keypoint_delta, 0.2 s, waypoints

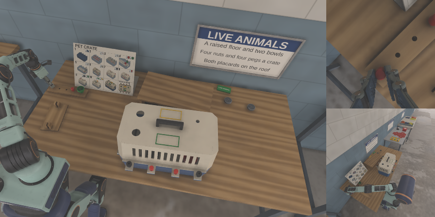R -707 1137 992, 9 99 11, 77 1 -63, 20. Base. Camera 1192, 4 81 58, 100 -5 0

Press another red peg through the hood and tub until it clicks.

R500500500508501493492501507 B500500500
